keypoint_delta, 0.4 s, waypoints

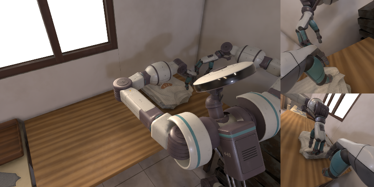R 462 796 1371, -23 97 -3, -97 -22 8, 40, tips 21 28 153, 30 88 155, 6 88 154. L 357 859 1283, 5 100 4, -75 6 -66, 40, tips 21 -28 153, 30 -89 155, 6 -88 154. Base. Camera 962, -2 58 81, 100 3 0

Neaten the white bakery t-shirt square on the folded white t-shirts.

R500500500496499500505501499t500500500i500500500m500500499 L485446498498498494483503497t500500500i500500500m500500500 B500500500
